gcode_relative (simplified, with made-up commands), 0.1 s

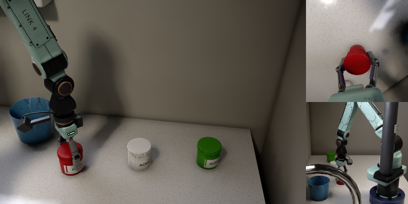R 289 19 949, 0 0 -100, 0 100 0, 56. Camera 77 -553 1487, 53 65 -54, 79 -62 2

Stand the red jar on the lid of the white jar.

G91 G1 X6.2 Y-3.8 Z14.8 A0.0 B0.0 C0.0 S46.4
